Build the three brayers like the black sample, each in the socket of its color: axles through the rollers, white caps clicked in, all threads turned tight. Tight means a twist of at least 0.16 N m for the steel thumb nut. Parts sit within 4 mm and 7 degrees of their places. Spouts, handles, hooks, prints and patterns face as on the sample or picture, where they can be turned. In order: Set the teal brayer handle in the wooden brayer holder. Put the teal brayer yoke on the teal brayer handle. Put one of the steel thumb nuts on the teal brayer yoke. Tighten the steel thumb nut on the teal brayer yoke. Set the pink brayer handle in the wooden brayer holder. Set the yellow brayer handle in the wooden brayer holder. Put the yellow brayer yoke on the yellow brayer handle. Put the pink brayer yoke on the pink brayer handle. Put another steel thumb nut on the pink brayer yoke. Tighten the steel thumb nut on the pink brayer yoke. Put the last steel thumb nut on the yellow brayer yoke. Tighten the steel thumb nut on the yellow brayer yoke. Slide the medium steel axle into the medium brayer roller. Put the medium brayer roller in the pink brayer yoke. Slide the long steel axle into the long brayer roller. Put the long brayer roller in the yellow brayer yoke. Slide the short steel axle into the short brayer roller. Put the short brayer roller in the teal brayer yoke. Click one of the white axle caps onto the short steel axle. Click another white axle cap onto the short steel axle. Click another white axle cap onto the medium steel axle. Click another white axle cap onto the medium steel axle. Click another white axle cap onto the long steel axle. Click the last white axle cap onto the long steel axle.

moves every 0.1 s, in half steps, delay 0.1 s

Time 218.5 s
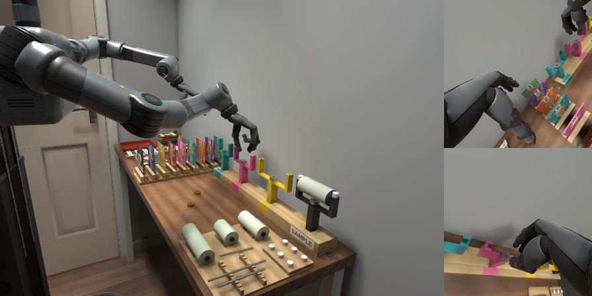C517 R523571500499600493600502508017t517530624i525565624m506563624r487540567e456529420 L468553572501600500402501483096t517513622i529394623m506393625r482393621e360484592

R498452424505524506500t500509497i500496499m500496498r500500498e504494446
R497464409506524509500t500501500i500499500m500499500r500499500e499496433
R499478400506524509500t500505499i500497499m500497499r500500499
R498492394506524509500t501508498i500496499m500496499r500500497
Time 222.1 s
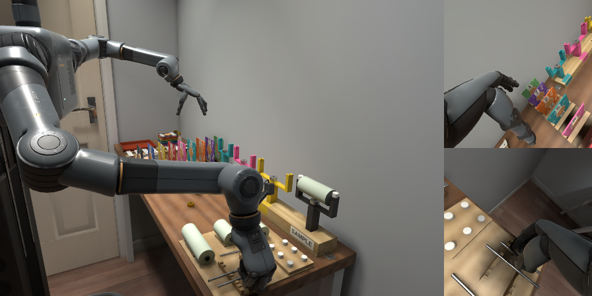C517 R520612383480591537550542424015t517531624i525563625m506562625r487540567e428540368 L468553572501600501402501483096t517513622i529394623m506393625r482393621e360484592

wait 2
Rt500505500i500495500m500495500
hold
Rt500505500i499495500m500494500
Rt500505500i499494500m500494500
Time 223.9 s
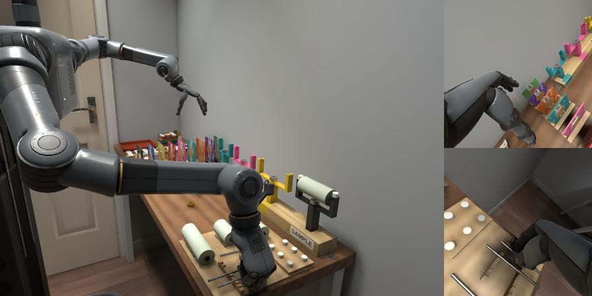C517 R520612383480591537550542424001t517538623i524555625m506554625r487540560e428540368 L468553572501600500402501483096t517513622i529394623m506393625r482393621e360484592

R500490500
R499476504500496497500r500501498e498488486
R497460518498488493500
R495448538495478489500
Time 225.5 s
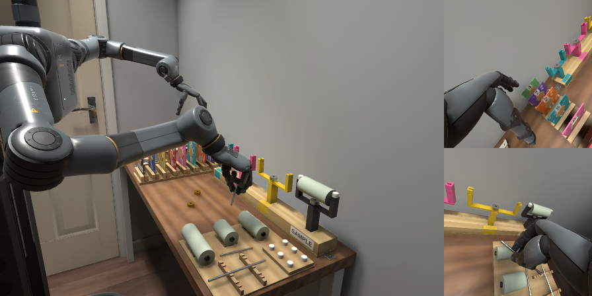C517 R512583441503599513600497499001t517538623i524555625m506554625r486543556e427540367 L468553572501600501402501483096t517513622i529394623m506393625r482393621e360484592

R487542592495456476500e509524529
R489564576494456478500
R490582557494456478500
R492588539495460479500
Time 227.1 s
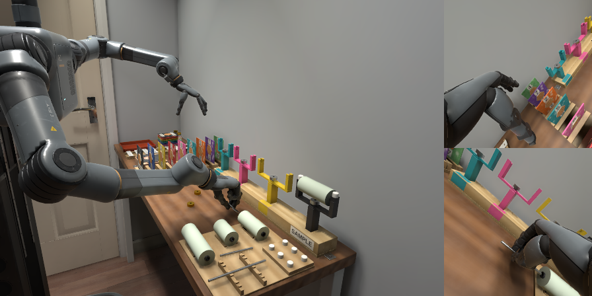C517 R510610462524596514580473553001t517538624i524555625m506554625r486543556e425549375 L468553572501600500402501483096t517513622i529394623m506393625r482393621e360484592

R505500489
R505500494
hold
hold
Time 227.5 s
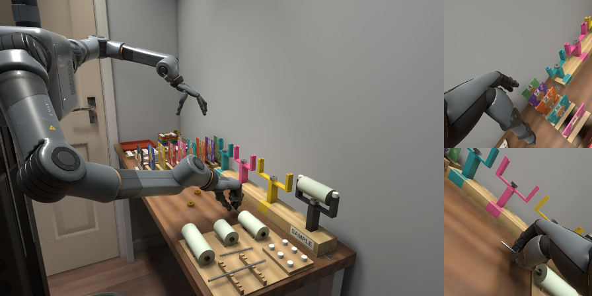C517 R511610460524596514580473553001t517537624i524555625m506554625r486543556e425548374 L468553572501600500402501483096t517513622i529394623m506393625r482393621e360484592

hold
hold
R502498494
R507500488
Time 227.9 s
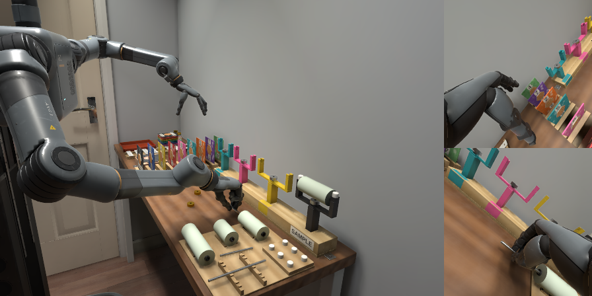C517 R511610460524596514580473553001t517537624i524555625m506554625r486543556e425548374 L468553572501600500402501483096t517513622i529394623m506393625r482393621e360484592

R511500478
R516500472
R517500470
R516500472
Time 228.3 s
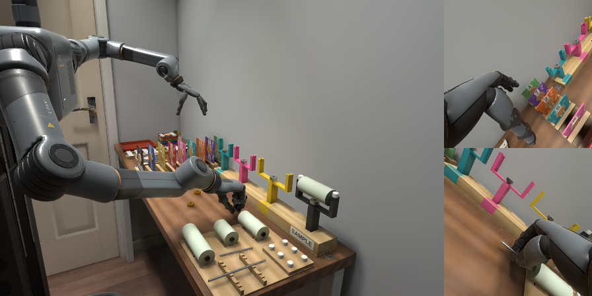C517 R514610455524596514580473553001t517537624i524555625m506554625r486543556e425546372 L468553572501600500402501483096t517513622i529394623m506393625r482393621e360484592

R513500475
R509500481
hold
hold
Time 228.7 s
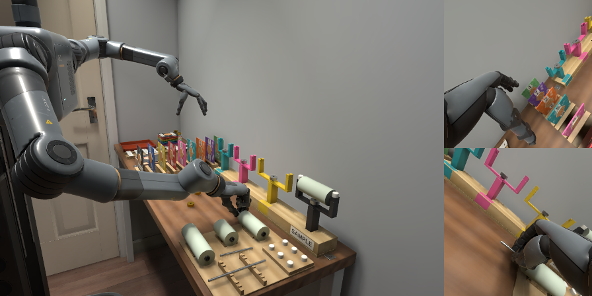C517 R516610451524596514580473553001t517537624i524555625m506554625r486543556e426544370 L468553572501600501402501483096t517513622i529394623m506393625r482393621e360484592

hold
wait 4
Rt501508497i500495498m500496498
Rt500499500i500499500m500499500
Ri500501500m500501500
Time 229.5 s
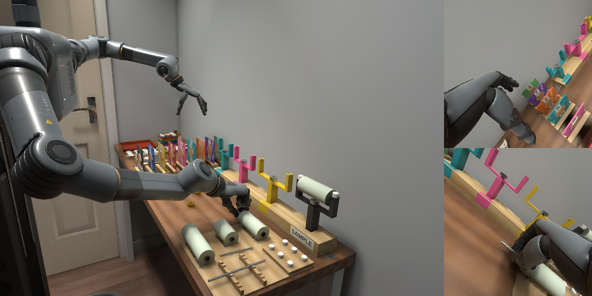C517 R516610451524596514580473553001t517537624i524555625m506554625r486543556e426544370 L468553572501600501402501483096t517513622i529394623m506393625r482393621e360484592

Rt500499500i500502500m500502500
Rt500499500i500503500m500503500
Rt500498500i500503500m500503500
Rt500494500i501507500m500507500r500499504
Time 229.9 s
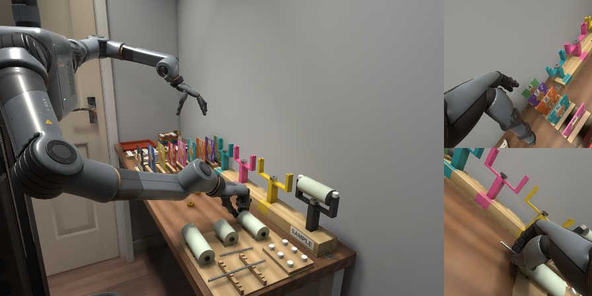C517 R516610451524596514580473553006t517535624i524558625m506557625r486543556e426544370 L468553572501600501402501483096t517513622i529394623m506393625r482393621e360484592

Rt500496500r500499505
Ri500504500r500499505
Rr500499505
Rr500499505
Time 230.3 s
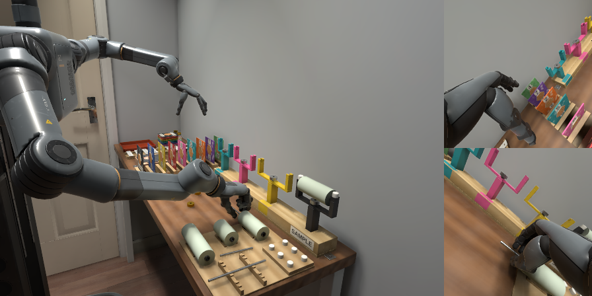C517 R516610451524596514580473553016t516531624i525564625m506563625r487542561e426544370 L468553572501600500402501483096t517513622i529394623m506393625r482393621e360484592

Rr500499504
Rr500499503
hold
Rr500500501
hold
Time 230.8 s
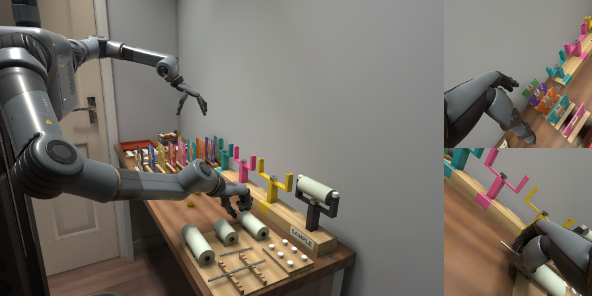C517 R516610451524596514580473553017t516530624i525564625m506563625r487540567e426544370 L468553572501600500402501483096t517513622i529394623m506393625r482393621e360484592

R497500508499500502500e510490500
R491500519497500508500e522484504
R488498531493500512500
R482498541490500517500
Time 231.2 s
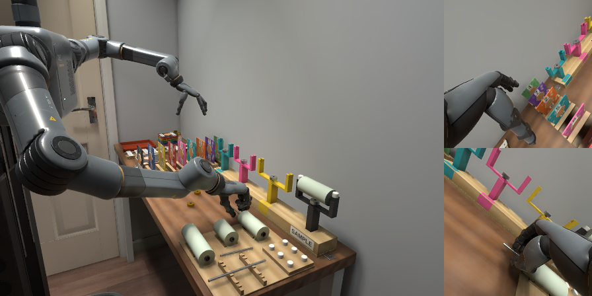C517 R514611454519598511581478554017t516530624i525564625m506563625r487540567e429542371 L468553572501600501402501483096t517513622i529394623m506393625r482393621e360484592

R480498545489500519500
R479498546489500522500
R478498544490500520500
R479498536491502516500
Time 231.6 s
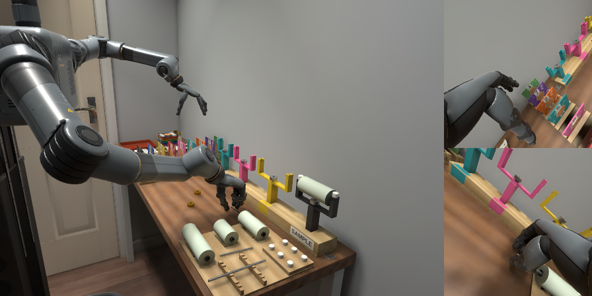C517 R509610464505600503583494555017t516530624i525564625m506563625r487540567e438539377 L468553572501600501402501483096t517513622i529394623m506393625r482393621e360484592

R477500521493508512500
R478498504498512506500
R484498488499512502500
R495500479
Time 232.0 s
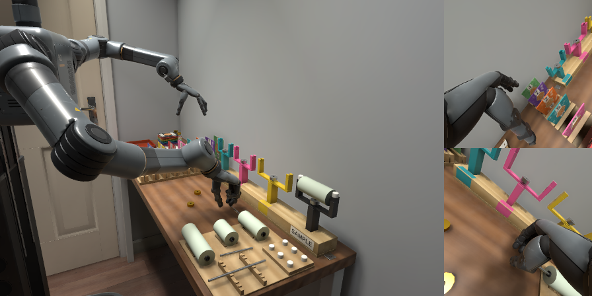C517 R505610465499600500587501549017t516530624i525564625m506563625r487540567e438540378 L468553572501600500402501483096t517513622i529394623m506393625r482393621e360484592

R505498479500502500500
R510498480
R514498478
R516500472e502484487
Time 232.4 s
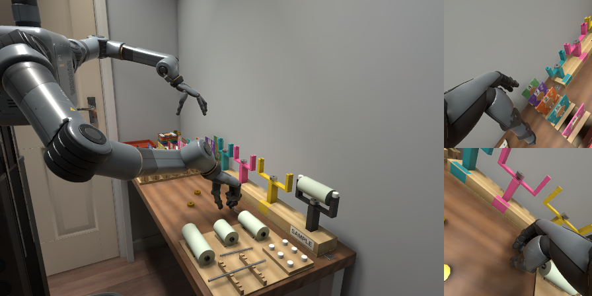C517 R507610460499600500588501548017t516530624i525564625m506563625r487540567e437538376 L468553572501600500402501483096t517513622i529394623m506393625r482393621e360484592

R516500467e502482484
R520498463e499484484
R519498464e498486486
R516498472e498488489
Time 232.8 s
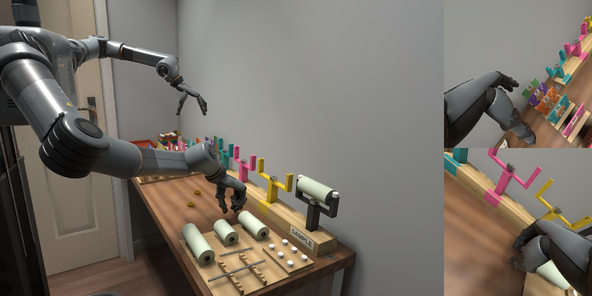C517 R511610453499600500588501548017t516530624i525564625m506563625r487540567e437535373 L468553572501600501402501483096t517513622i529394623m506393625r482393621e360484592

R509500481e500492493
Re501496496
R501500498
hold
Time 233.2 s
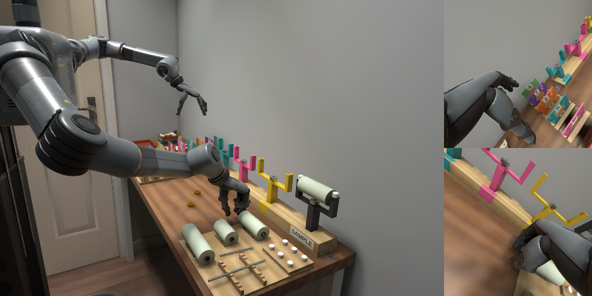C517 R512610451499600500588501548017t516530624i525564625m506563625r487540567e437534372 L468553572501600500402501483096t517513622i529394623m506393625r482393621e360484592

hold
R502500497
R503500492
R505500489
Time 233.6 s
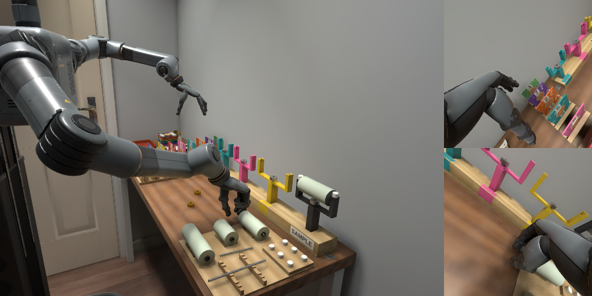C517 R512610450499600500588501548017t516530624i525564625m506563625r487540567e437533371 L468553572501600500402501483096t517513622i529394623m506393625r482393621e360484592

R504500491
R504500495
R501500498
hold
